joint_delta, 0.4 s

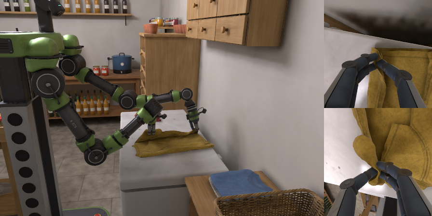R joints -13 18 111 57 -102 128, 511 12 925, 1 29 -96, 4 -96 -29, 0, tips 0 -9 145, 12 5 147, -12 5 147. L joints -13 52 52 16 -83 104, 794 81 900, 25 33 -91, 14 -94 -30, 0, tips 0 4 146, 12 -8 147, -12 -7 147. Torso joints 538. Base. Camera 392 -1189 1484, 14 94 -32, 99 -15 1

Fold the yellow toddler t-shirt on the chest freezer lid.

R555479480563502447500t500528483i500476487m500477487 L473508466449528502501t500484492i500513494m500511495 B500500500
